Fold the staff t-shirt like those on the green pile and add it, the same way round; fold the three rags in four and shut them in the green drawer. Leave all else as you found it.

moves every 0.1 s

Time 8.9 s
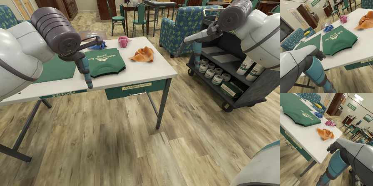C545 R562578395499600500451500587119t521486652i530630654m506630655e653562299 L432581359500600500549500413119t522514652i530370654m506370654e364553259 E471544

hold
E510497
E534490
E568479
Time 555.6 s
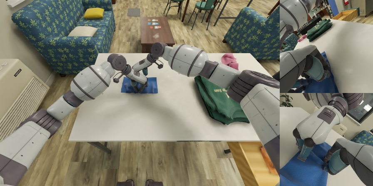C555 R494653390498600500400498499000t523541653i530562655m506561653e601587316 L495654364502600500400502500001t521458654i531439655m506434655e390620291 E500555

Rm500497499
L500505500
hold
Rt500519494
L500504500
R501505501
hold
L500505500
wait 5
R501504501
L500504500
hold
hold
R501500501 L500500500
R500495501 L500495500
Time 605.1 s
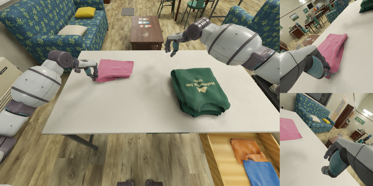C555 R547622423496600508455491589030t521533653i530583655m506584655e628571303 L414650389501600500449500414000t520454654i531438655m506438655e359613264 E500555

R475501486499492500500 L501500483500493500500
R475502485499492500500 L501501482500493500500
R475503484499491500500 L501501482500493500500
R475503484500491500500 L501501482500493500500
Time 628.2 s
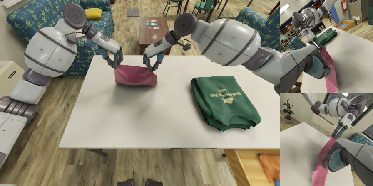C555 R511611369498600500400498504000t522547654i531564655m506561655e627570304 L461606368502600500400502504000t521452654i530440654m506439655e375602296 E500555

R499515478 L500516478
R500514479 L499516478
R500515479 L500516478
R500515479 L500515479
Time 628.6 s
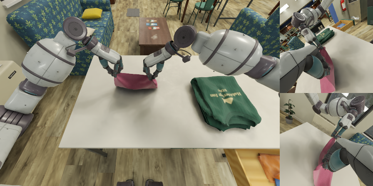C555 R511617360498600500400498504000t522547654i531564655m506561655e631573299 L461613359502600500400502504000t521452654i530440654m506439655e370606288 E500555

R500514479 L500515479
R500514479 L499516479
R500515480 L499517478
R500516480 L500516478
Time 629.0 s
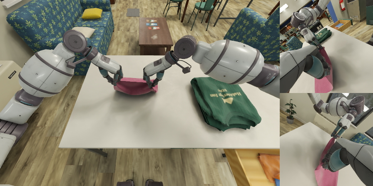C555 R511624351498600500400498504000t522547654i531564655m506561655e635575294 L460620350502600500400502504000t521452654i530440654m506439655e366609280 E500555

R500515480 L500516479
R500515481e506502491 L500517480
R500515483 L500517482
R500514494 L500516494
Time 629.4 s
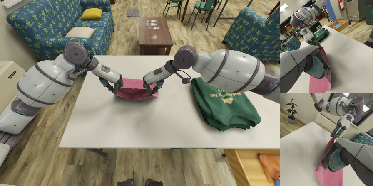C555 R511630344498600500400498504000t522547654i531564655m506561655e637577290 L461627342502600500400502504000t521452654i530440654m506439655e363612272 E500555

R500513505 L500514507
R500510516 L500511519
R500508521 L500508525
R500505521 L500505524
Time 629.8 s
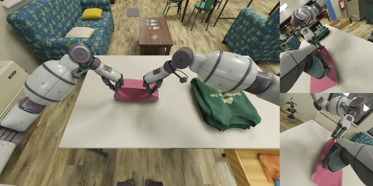C555 R511634350498600500400498504000t522547654i531564655m506561655e635580291 L460631350502600500400502504000t521452654i530440654m506439655e365613274 E500555

R500503518 L500503520
R500502514 L500502514
R500502509 L500502510
R500500505 L500500506
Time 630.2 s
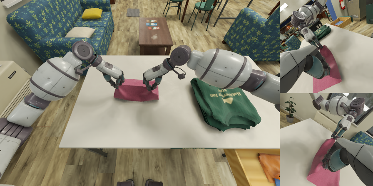C555 R511635356498600500400498504000t522547654i531564655m506561655e632581294 L460632356502600500400502504000t521452654i530440654m506439655e369613278 E500555

hold
hold
hold
hold
hold
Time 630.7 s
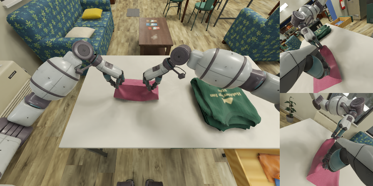C555 R511635356498600500400498504000t522547654i531564655m506561655e632581294 L461632356502600500400502504000t521452654i530440654m506439655e369613278 E500555

R500501504 L500501505
R501502509 L500501509
R501503514 L501502514
R501503518e494498508 L501504518
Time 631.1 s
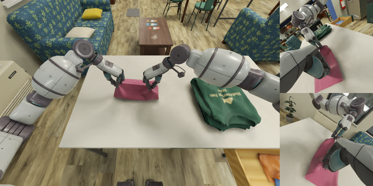C555 R512635358498600500400498504000t522547654i531564655m506561655e631581296 L460632358502600500400502504000t521452654i530440654m506439655e370613280 E500555

R501504520 L501505520
R501505519 L501505519
R501505518 L501506518
R501505518 L501507518
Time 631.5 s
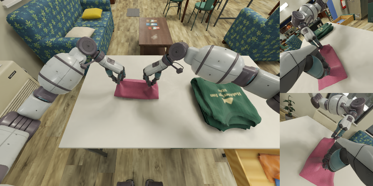C555 R512637367497600500400498504000t522547654i531564655m506561655e627581299 L461635367502600500400502504000t521452654i530440654m506439655e375613285 E500555

R501506518 L500507518
R500507518 L500508518
R500508518501499499500 L500508517
R500508517 L500509517
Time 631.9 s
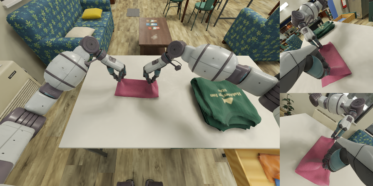C555 R512640375498600500400498503000t522547654i531564655m506561655e623583302 L461638375502600500400502504000t521452654i530440654m506439655e378612289 E500555

R500509516 L500511516
R500510515 L501512515
R500511514e492502506 L501513514
R501511514e492501506 L500513514
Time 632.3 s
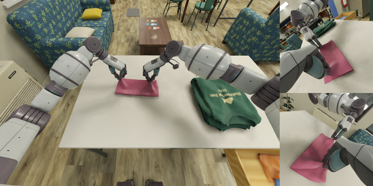C555 R512645381498600500400498503000t522547654i531564655m506561655e619585305 L461643382502600500400502504000t521452654i530440654m506439655e382613292 E500555

R501511514 L500514514
R499512512 L500514512
R500512508 L500515508
R500511505 L500513505
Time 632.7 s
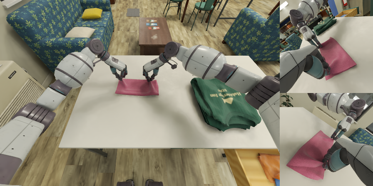C555 R512650386498600500400498503000t522547654i531564655m506561655e615586307 L461650387502600500400502504000t521452654i530440654m506439655e386613294 E500555

R500508501 L500510501
R500506499 L500507499
L500504499
hold
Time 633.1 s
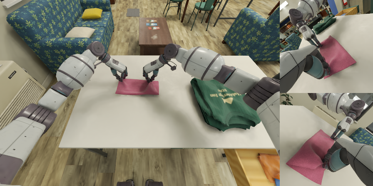C555 R512652387498600500400498503000t522547654i531564655m506561655e615588307 L461653387502600500400502504000t521452654i530440654m506439655e386614294 E500555

R500501500
hold
hold
hold
R501500500t502520493i498487495m500495497 L499501501t502482494i499508497m501506497
